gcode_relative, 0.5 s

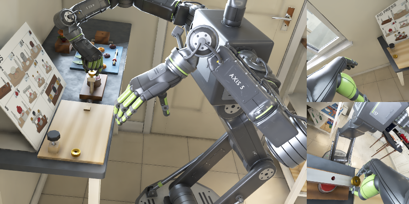R 455 -194 120, -2 -2 -100, -81 58 0, 14, tips 16 27 124, 15 68 125, 6 45 63, -10 43 56, -22 42 51. L 407 359 325, 0 -1 -100, -100 0 0, 96, tips 15 12 123, 21 -106 124, 4 -106 125, -13 -107 122, -28 -104 102. Base. Camera 613 987 806, -28 -78 -56, -96 26 13

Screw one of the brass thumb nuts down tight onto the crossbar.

T1 G91 G1 X0.5 Y-0.2 Z1.6 A-0.2 B0.2 C8.0 S22.7
T1 M100 (thumb) -0.7 -4.7 -0.1
T1 M100 (index) -0.3 6.2 0.3
T1 M100 (middle) 0.0 -0.2 6.5
T1 M100 (ring) 0.1 -2.3 6.2
T1 M100 (little) 0.2 -1.4 5.8
